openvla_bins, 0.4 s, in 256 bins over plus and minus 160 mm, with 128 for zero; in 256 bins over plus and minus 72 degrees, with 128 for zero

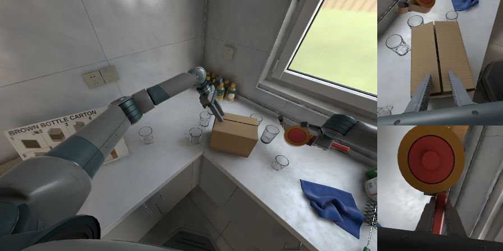R 654 73 680, 51 27 82, 49 -87 -2, 22. L 177 -48 732, 55 69 47, -30 69 -66, 39. Base. Head 12 46. Camera 696, 0 -69 -72

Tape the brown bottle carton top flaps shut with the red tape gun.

106 103 107 142 134 79 0 128 133 134 128 128 128 77 128 128 128 128 128
